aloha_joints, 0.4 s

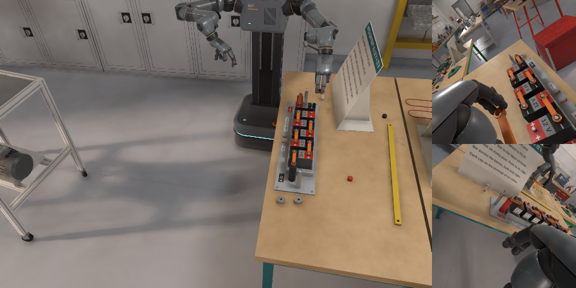R joints 64 70 -47 111 103 -66 -16, 559 -120 202, 0 0 -100, 35 94 0, 96, tips 17 -13 122, 29 106 123, 6 107 124, -13 40 66. L joints 62 51 -27 66 50 -78 26, 754 384 239, 3 -5 -100, -98 -19 -2, 79, tips 17 -1 124, 28 -95 125, 6 -99 125, -14 -43 57. Torso joints 580. Base. Camera 2233 388 1229, -69 -25 -68, -28 96 -7
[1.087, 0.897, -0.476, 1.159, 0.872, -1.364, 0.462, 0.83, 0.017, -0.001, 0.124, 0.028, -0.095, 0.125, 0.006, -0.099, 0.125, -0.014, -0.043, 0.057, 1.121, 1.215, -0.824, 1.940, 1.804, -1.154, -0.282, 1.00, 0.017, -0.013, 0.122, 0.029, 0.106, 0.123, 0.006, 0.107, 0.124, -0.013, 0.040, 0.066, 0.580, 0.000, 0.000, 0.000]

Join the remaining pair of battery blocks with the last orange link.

[0.989, 0.811, -0.529, 1.087, 0.851, -1.196, 0.342, 0.67, 0.018, -0.017, 0.124, 0.027, -0.084, 0.126, 0.006, -0.092, 0.125, -0.014, -0.043, 0.057, 1.121, 1.217, -0.823, 1.942, 1.805, -1.154, -0.282, 1.00, 0.017, -0.012, 0.122, 0.029, 0.106, 0.123, 0.006, 0.107, 0.125, -0.013, 0.040, 0.066, 0.580, 0.000, 0.000, 0.000]
